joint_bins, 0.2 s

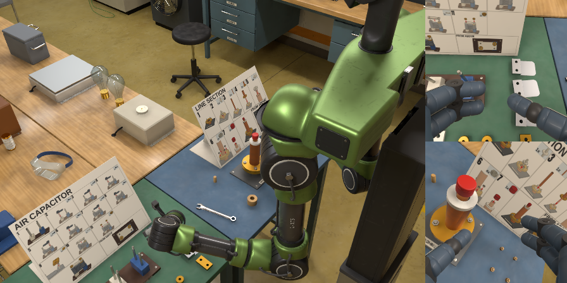R joints 34 -13 122 39 -107 9, 462 -313 1097, 78 8 -62, 47 -72 50, 60, tips 0 -39 145, 12 38 147, -12 38 147. L joints 35 -11 117 55 -102 49, 470 317 1087, 65 -5 -76, -9 -100 -1, 23, tips 0 21 129, 12 -20 131, -12 -20 130. Torso joints 830. Base. Camera -252 811 2200, 51 -55 -66, -75 -66 -4

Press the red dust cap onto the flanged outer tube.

138 124 128 153 128 179 122 128 128 128 128 128 128 128 128 128 128 128 128 128 128 128 47 128 128 128 128 128 128 128 128 128 128 128 128 128
